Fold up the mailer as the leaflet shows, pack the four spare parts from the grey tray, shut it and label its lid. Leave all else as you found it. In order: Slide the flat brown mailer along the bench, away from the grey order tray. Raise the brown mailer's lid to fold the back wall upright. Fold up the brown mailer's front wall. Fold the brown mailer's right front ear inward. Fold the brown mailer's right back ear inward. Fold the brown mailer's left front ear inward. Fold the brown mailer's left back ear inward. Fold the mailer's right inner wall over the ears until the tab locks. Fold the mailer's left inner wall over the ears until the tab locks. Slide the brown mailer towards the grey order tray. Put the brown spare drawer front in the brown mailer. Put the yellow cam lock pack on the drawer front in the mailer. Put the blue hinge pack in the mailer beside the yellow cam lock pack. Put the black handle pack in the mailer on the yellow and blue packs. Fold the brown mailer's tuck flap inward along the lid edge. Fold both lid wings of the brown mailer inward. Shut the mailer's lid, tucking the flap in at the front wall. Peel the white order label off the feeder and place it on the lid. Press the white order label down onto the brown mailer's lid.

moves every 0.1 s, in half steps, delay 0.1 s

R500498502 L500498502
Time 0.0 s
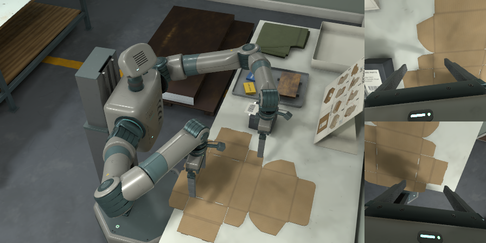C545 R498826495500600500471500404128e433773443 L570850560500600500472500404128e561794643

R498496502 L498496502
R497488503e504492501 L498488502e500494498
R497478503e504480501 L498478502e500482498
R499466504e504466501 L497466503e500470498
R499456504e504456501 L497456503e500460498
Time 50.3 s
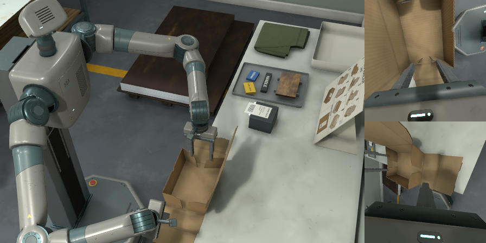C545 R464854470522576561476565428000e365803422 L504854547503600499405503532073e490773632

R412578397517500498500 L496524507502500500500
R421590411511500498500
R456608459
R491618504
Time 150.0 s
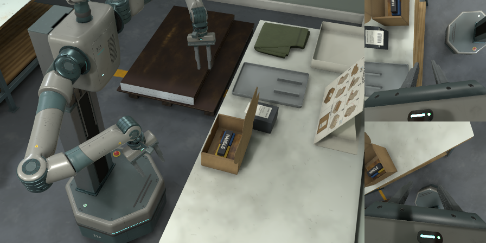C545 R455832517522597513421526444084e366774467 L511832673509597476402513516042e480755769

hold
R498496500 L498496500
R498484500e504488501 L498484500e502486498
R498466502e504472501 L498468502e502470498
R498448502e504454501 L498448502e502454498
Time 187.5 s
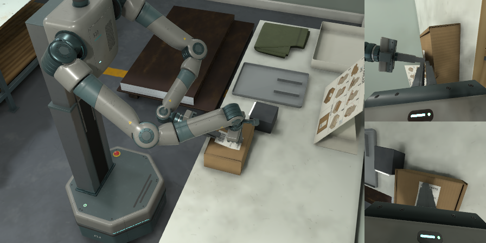C545 R547853568519593533470537412000e450797530 L525849573592522467479597508006e498799663

L436476539495498511500
L453458565489496530500e524484567
R493496503 L485446585483496548500e544458606
R487480505 L513442597481496557500e553438639
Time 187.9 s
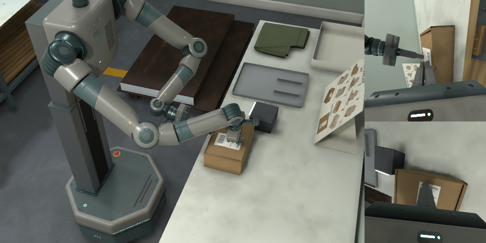C545 R547853568519593533470537412000e450797530 L517844581588534467465594503006e501797672

R467476511e486504479 L531444601479496559500e547428658
R440480522 L539446601478496561500e537418668
R432500522 L543446600478494561500e526408672
R449520515 L543450600478494561500e513400673
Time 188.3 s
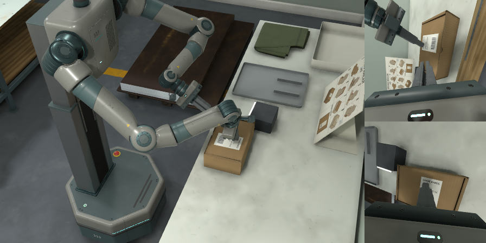C545 R539850571519593532470537412000e445800526 L523836598572559464435576492006e508785699

R476524507 L537456582482496551500
R493518503 L524472550
R495498503
R487480503 L499496504497500503500
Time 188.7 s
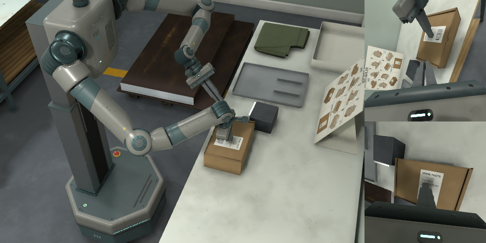C545 R536853572519593532470537412000e443802525 L528831609558571460420558486006e509773717

R469474510
R445480517
R440498520
R458518513
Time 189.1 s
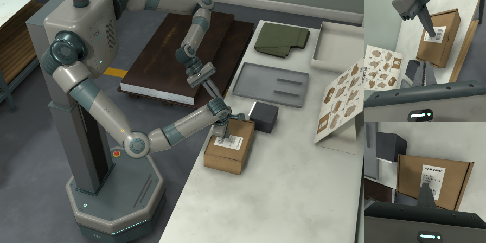C545 R530850574519593532470537412000e439805523 L528830609558570459420558485006e509773718

R480524506 L498498500
R493518503
R498494502
R498460502
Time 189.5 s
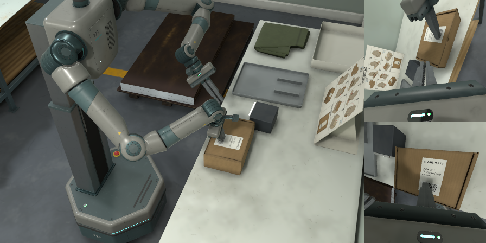C545 R528853575519593532470537412000e437807523 L528831609558571460420558486006e509773718

R498446500 L498498500
R498456500
hold
hold
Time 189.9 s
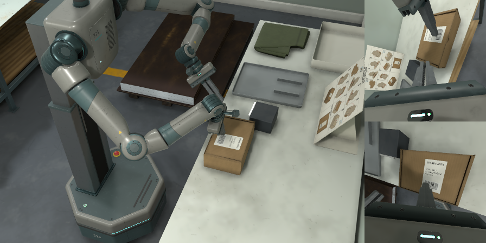C545 R528846575519593532470537412000e438805522 L528830609558570460420558486006e509773718

hold
hold
R490458481500500500540 L498498500500500500540
R482422459500500500540 L498498500500500500540
R468408430500500500540 L496498499500500500540
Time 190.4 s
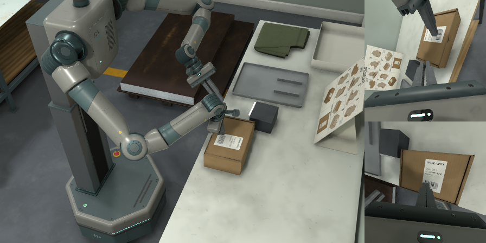C545 R527843574519593532470537412030e438803519 L529831609558571459420558486036e509773718

R455422408500500500540 L496498499500500500540
R444444393500500500540 L496498499500500500540
R437458386500500500540 L498498500500500500540
R436466383500500500533 L498498500500500500537
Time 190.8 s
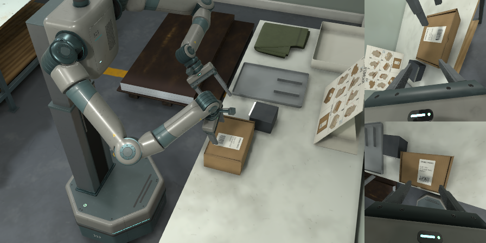C545 R520831559519593532470537412110e431799507 L528831609558571459420558486105e509773718

R439468388
R456476421
hold
R490496488
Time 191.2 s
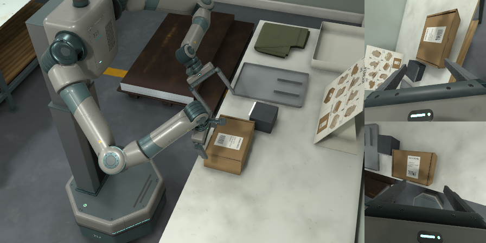C545 R511826542520593532470537412128e422796498 L528830608558571459420558486128e509773718

hold
hold
hold
hold
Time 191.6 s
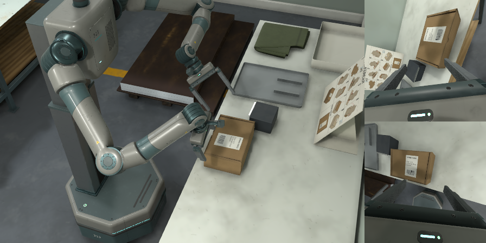C545 R510826541519593532470537412128e422796497 L529831609558571459420558486128e509773718

hold
hold
hold
hold
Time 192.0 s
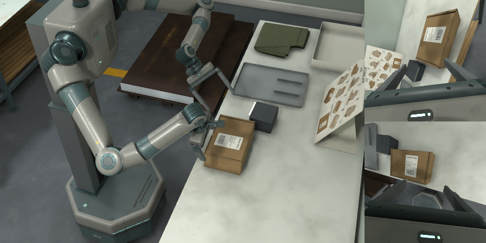C545 R510826541519593532470537412128e422796497 L528831608558571459420558486128e509773718

hold
hold
hold
hold
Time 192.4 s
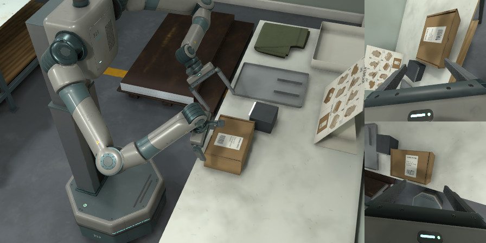C545 R510826541519593532470537412128e422796497 L528831608558571459420558486128e509773718

done
